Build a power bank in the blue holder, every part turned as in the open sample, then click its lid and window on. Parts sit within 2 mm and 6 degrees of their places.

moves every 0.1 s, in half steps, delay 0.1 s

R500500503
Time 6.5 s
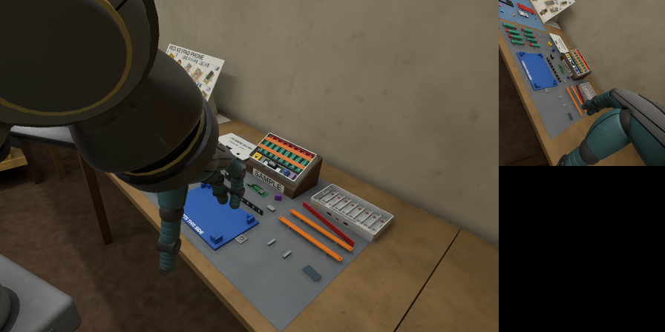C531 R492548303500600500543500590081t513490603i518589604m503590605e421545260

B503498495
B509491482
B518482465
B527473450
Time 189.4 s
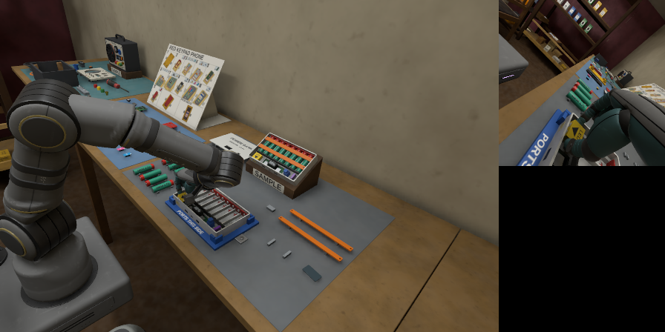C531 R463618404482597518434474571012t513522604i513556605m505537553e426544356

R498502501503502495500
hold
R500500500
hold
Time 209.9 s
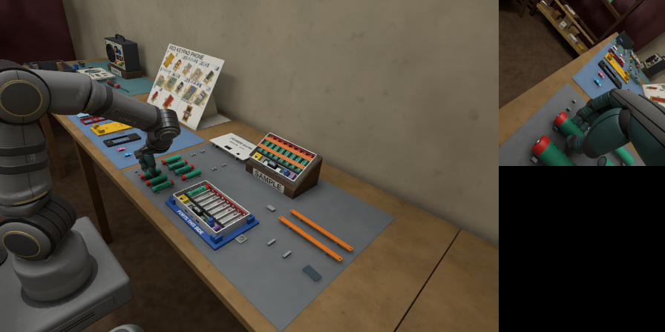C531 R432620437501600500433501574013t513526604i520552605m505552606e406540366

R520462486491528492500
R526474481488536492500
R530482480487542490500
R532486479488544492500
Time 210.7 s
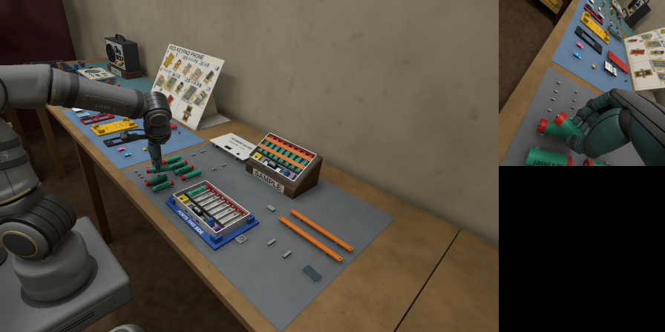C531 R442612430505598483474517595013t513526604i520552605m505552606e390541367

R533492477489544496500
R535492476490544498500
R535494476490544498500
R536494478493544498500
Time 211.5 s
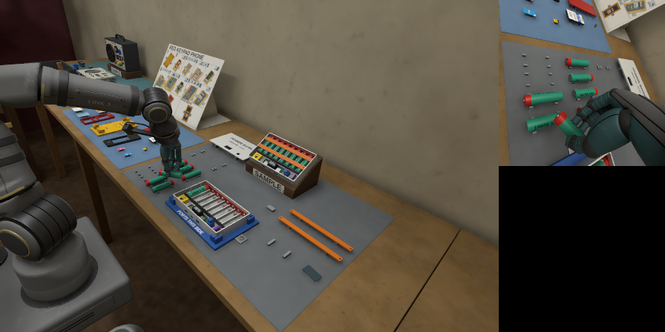C531 R452610422496596474524527593013t513526604i520552605m505552606e384543371

R535496476499546498500
R536496475499546498500
R536498475499544498500t500511497m500495498
R536498475500544497500e494508524
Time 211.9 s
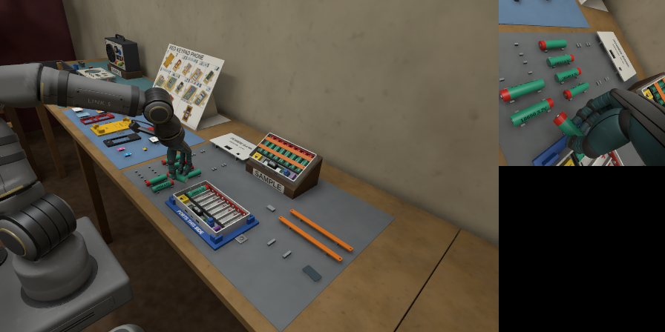C531 R458610418489596475550527582013t513526604i520552605m505552606e383544374

R535498473500546497500e492510525
R533496474502546496500e491510526
R533496474502546496500e492510525
R533498474503544495500e493510526
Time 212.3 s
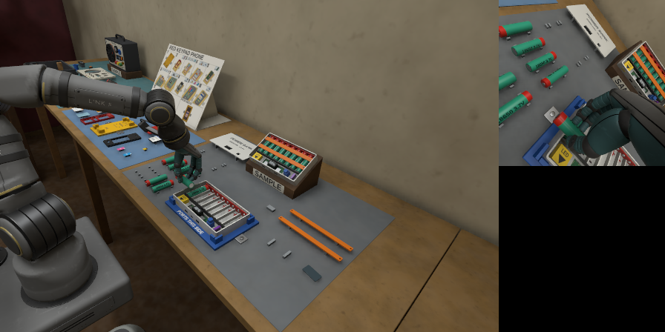C531 R464609413484597480573525563013t512526604i520552605m505552606e382545379

R535498473505544493500e493512526
R533498474504544492500
R533498474502544490500
R533500474502544490500
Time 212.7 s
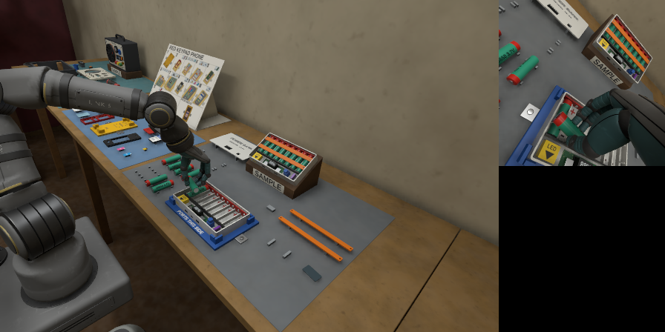C531 R470609408484598487589521541013t512526604i520552605m505552606e381548384

R533500474504544489500
R532500473502544487500
R531498474501544486500e491528545
R529500476500544484500e492532549
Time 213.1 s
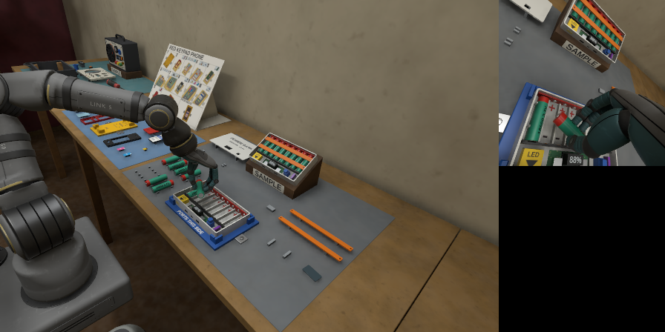C531 R475609404487599492597514519013t512526604i520552605m505552606e380550388

R530500477500542484500e494534549
R530500477499542483500e497536549
R530500477499542483500e501540551
R530500477497542481500e503546553
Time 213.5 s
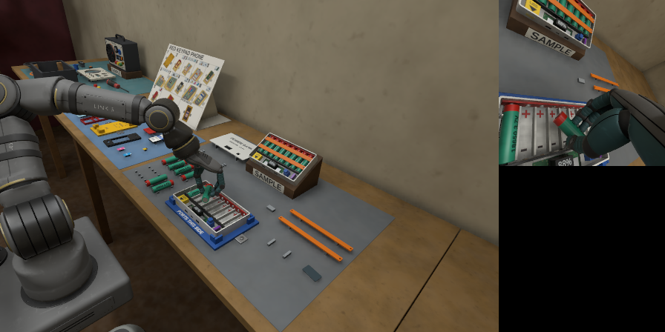C531 R481609400496600494599503489013t512526604i520552605m505552606e379557399

R530502477495540481500
R529502478493540480500
R529502478492540481500
R529504478492540481500
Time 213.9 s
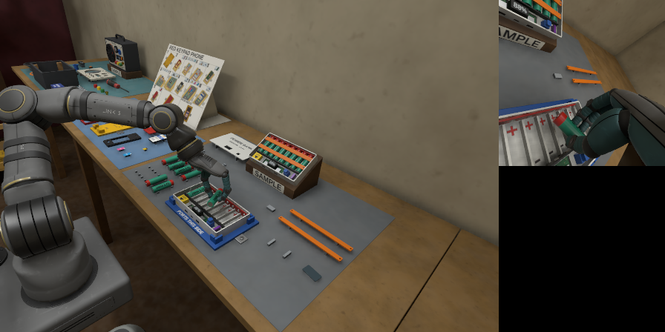C531 R487610396506599490593491465013t512526604i520552605m505552606e380566408

R530504480489540481500
R529506481487540482500
R529506481486540480500e530562542
R527508480485538482500e533550533
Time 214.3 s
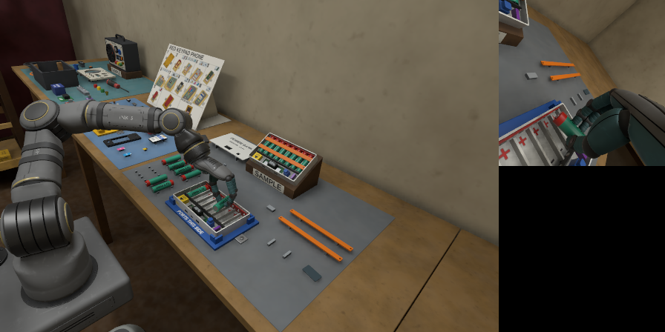C531 R492611392514597481580478445013t512526604i520552605m505552606e385578417

R526512481485534482500e532540525
R521512485487526488500e527530519
R514508491492516491500e517520511
hold
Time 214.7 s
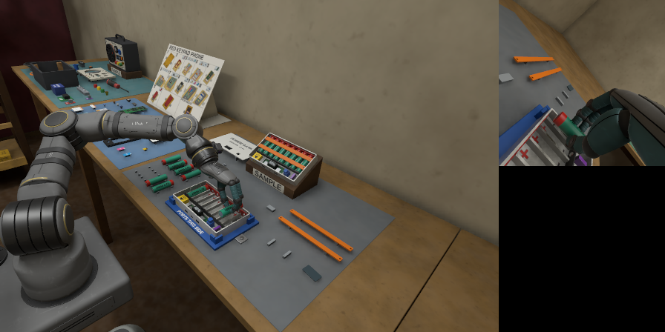C531 R495612389518594471568467434013t512526604i520552605m505552606e389583420

hold
hold
R500508500501498502500
R500518500e496490495
R500522500500498503500e498486494
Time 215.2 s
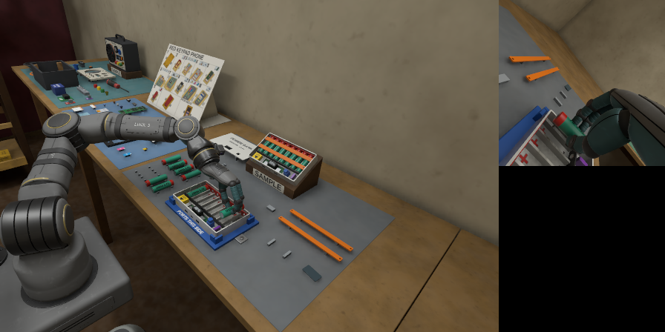C531 R496613389519594470566465434013t512526604i520552605m505552606e390584421

R501518502e498486494
R504510502e502486496
R505506503502500499500e502486496
R504504502506500495500e495486494
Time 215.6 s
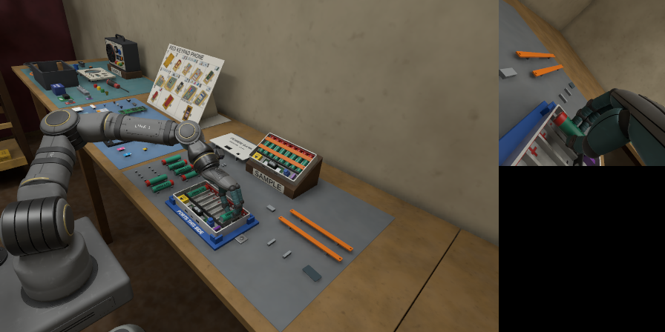C531 R496616389518594470567466434013t512526604i520552605m505552606e389582420

R502504499509500489500e488488492
R499504496
R500506497
R499506498502500499500
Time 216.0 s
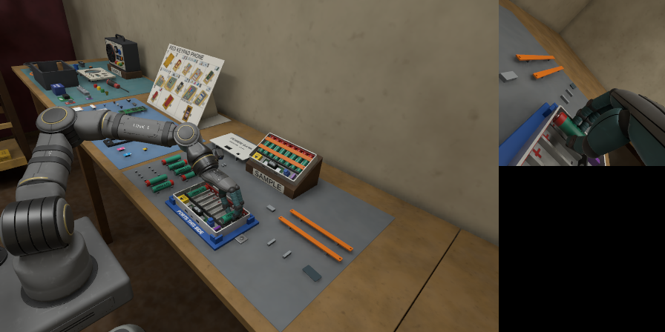C531 R496617389523594474566466433013t512526604i520552605m505552606e388580418

R500506500
hold
hold
hold
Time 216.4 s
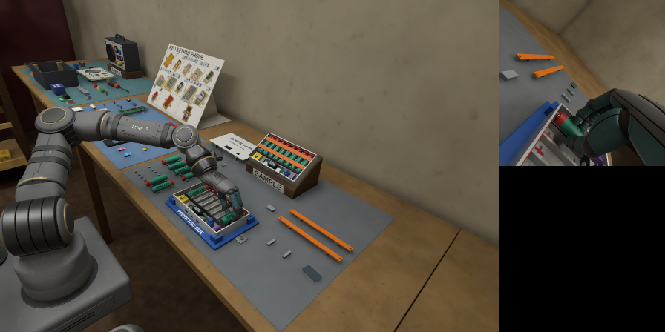C531 R496618389523594474565466433013t512526604i520552605m505552606e388580419

R502500499t500508498i500497499m500496499
Rt500503500i500499500m500499500
Rt500499500i500501500m500501500
Rt500499500i500502500
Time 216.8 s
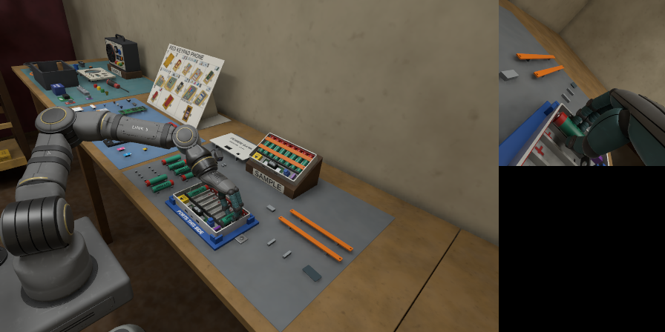C531 R496618389523594474565466433015t512526605i520553605m505553606e388580419

Rt500498500i500502500m500502500
Rt500498500i500503500m500502500
Rt500497500i500502500m500503500
hold
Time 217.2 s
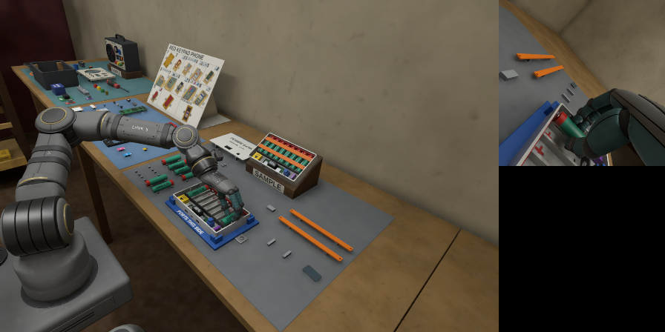C531 R496618389523594474565466433020t512523605i520556605m505556606e388580419

hold
Rm500502500
hold
R500496500
R500492500m500501500
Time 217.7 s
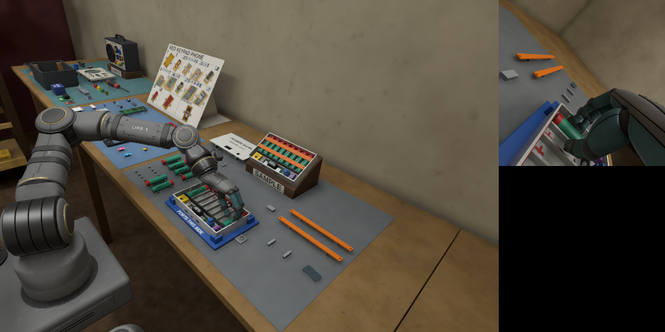C531 R496618389523594474565466433023t512522605i520556605m505557606e388580419

R500484500
R497478503t501500500m500499500
R482474513504500502500
R465474524507500505500
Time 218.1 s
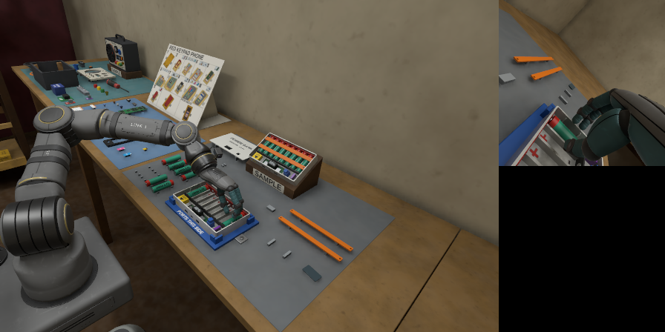C531 R495614390523594475566466433023t512522605i520556605m505557606e386579418

R440476537509500508500m500500499
R422480550512500511500
R407484557513500512500
R404488560514502514500
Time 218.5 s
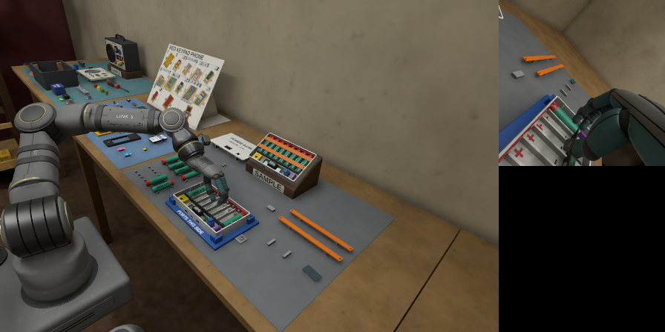C531 R484611397519596480567473431022t513522605i520556605m505557605e380577415

R403494561514502514500
R401496563516502516500
R401500563516502516500e448504466
R401502563516500516500
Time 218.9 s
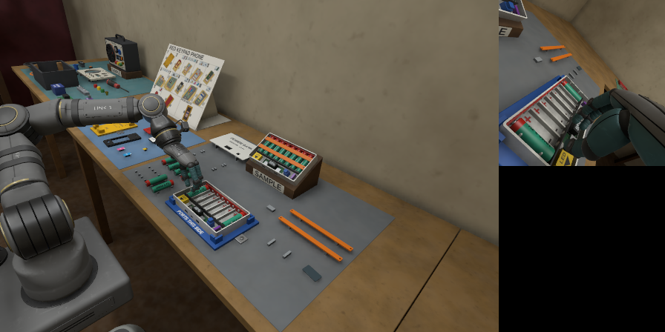C531 R466610408511599489568484429023t513522605i520556605m505557605e368576408

R404506560513500515500
R410508558512500514500
R427514546510502512500
R446518535508502509500
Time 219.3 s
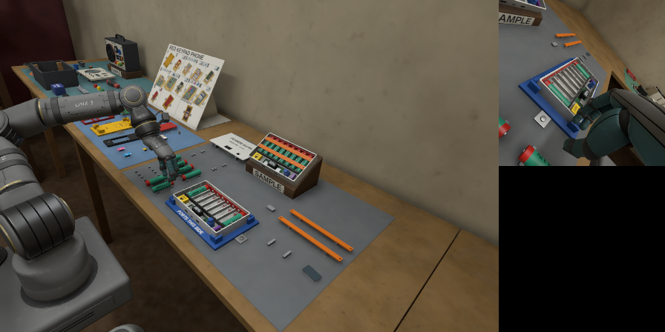C531 R449611419503600497569496428023t513522605i520556605m505557605e360577402

R470516520
R488508507503500503500
R498502501
hold
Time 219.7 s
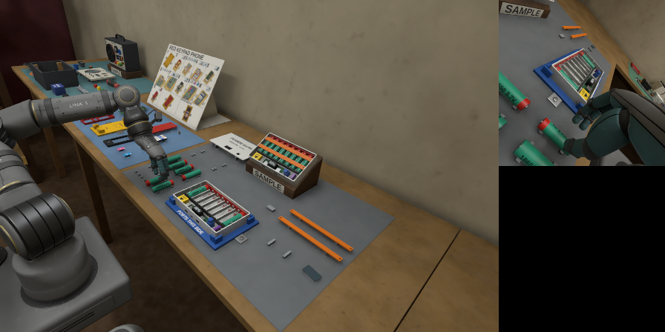C531 R443613423500600500569500427023t513522605i520556605m505557605e357577399

hold
R505512503t500498500i500503500m500502500
R508524506
R511532507
R508532504e503500503
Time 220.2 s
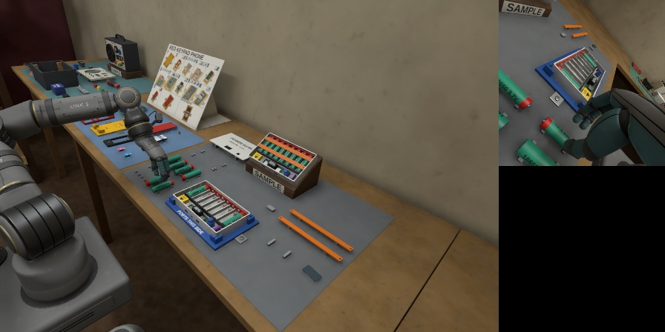C531 R443615423500600500569500427025t513520605i520558605m505558605e358578400

R504530502e503494497
R503526500e500490494
R503520500e502494496
R503512500
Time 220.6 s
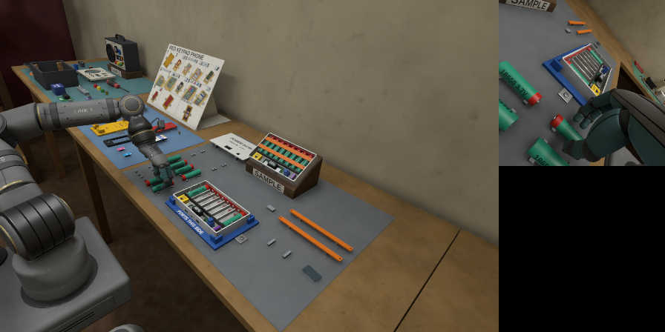C531 R444621424500600500569500427027t513520605i520559605m505559605e358577400

hold
R502502499
hold
hold
hold
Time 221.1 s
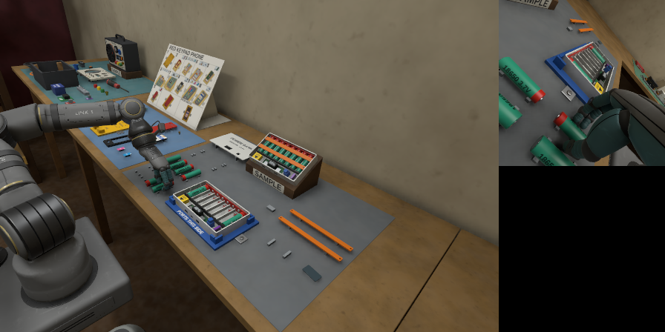C531 R444622424500600500569500427027t513520605i520559605m505559605e358577400

Rt500507500i500495500m500495500
Ri500490500m500490500
Ri500492500
Rt500506500i500495500m500495500
Rt500504499i499499499m500500499
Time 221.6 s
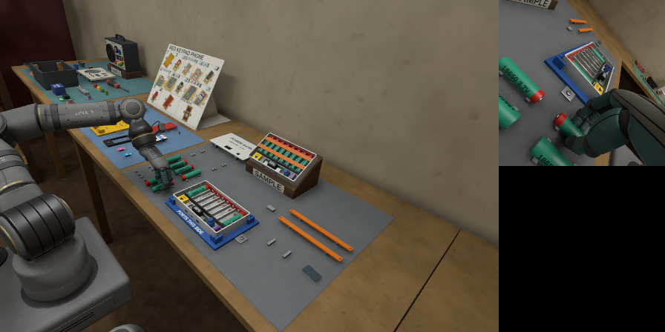C531 R444622424500600500569500427015t513525605i520553606m505553606e358577400

Rt501508497i499497498m500498498
Rt501511496i499495498m500495497
hold
R503498500i499494498
R503492500
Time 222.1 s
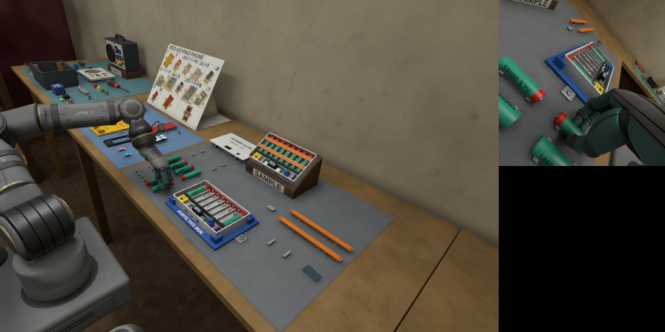C531 R444622424500600500569500427013t513528604i520553605m506553605e358577400

R506480498
R514466491499500498500
R534458479496500498500
R558456464492500496500
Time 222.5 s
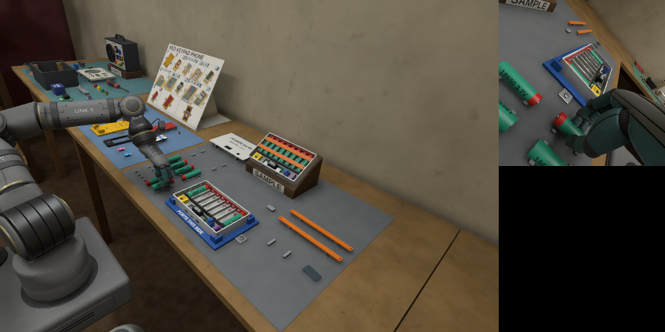C531 R445620424500600500569500427013t513527604i520552605m506553605e359576399

R581462450490500495500
R593468440488500495500
R598474436486498493500
R599480435485498492500
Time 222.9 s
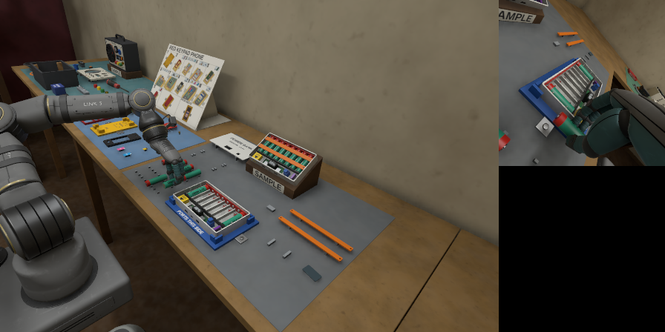C531 R459612414503600493568493427013t513527604i520552605m506553605e368572404

R601484436485498492500e559494536
R602490435486500493500e565496537
R601494436486500493500
R597502439488500492500
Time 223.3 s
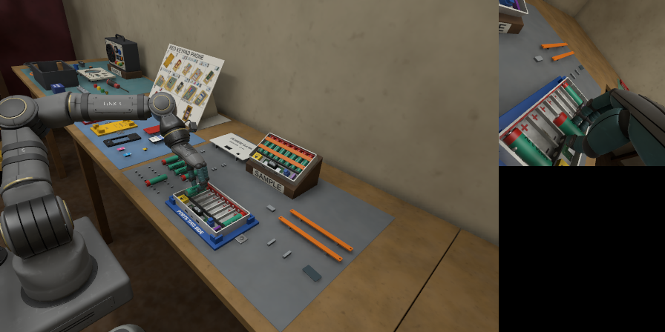C531 R475609404506599486569485429013t513527604i520552605m506553605e376571409

R584510448488498492500
R566520457490498495500
R543522474
R522514486497500497500
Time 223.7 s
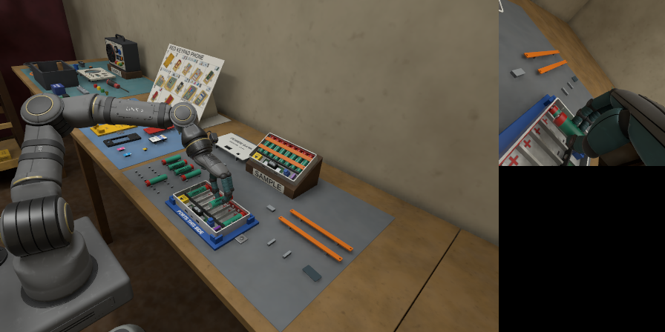C531 R491611394510597478568477431013t513527604i520552605m506553605e389571414

hold
hold
R500500500
hold
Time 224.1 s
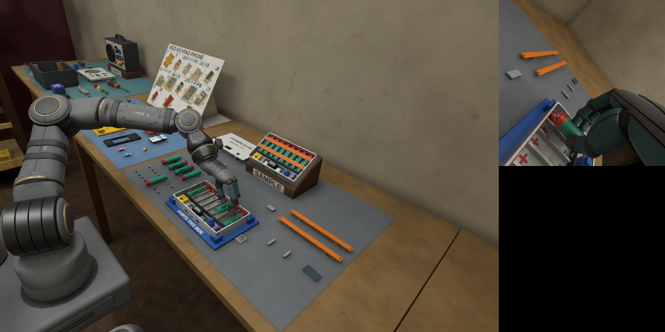C531 R493612392511597477568476431013t513527604i520552605m506553605e389571414

hold
R500508500
R500516500498500501500
R502520499
R503516500
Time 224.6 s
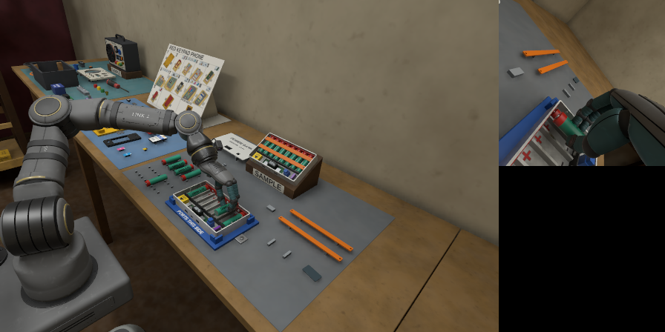C531 R492614393511597477568476431013t513527604i520552605m506553605e389572415

R504510502
R505506503502500499500
R504504502506500495500
R502504499511500491500
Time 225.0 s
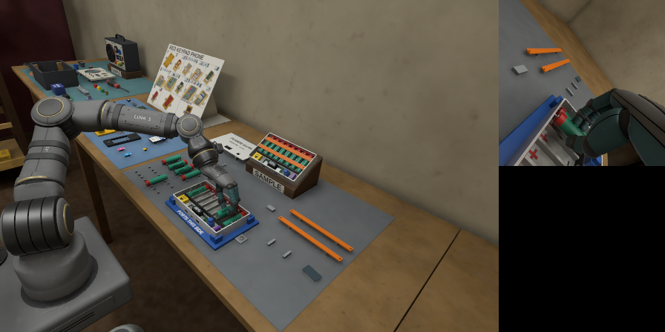C531 R493616393512597478568476431013t513527604i520552605m506553605e390572415

R497506497
R499508498
R500508497502500499500
R502506499t501510497i500496499
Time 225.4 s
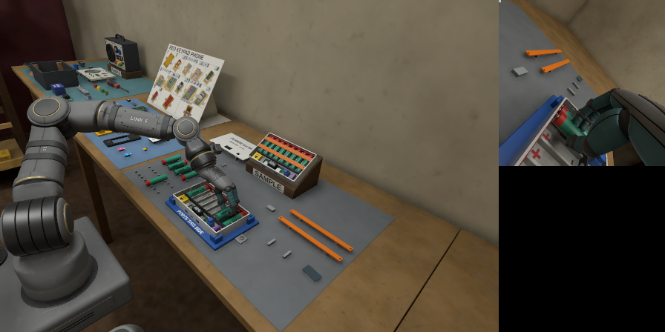C531 R493617393515597482567476430013t512527604i520552605m506553605e388572415

R502504499
hold
hold
hold
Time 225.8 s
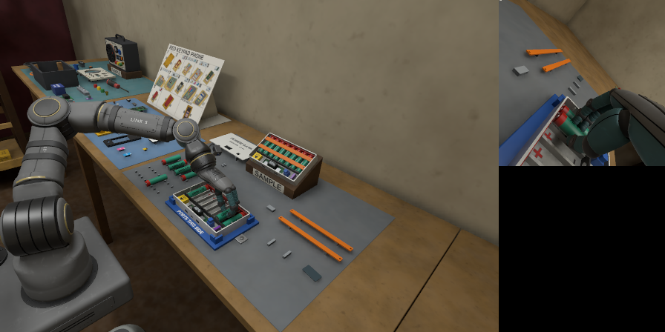C531 R493618393515597482567476430013t513527604i520553605m506553605e388572415

Rt500505498i500498499m500498499
Rt499500500i499500500m500499500
Rt500499500i500501500m500501500
Rt500498500i500502500m500502500
Rt500498500i500502500m500502500
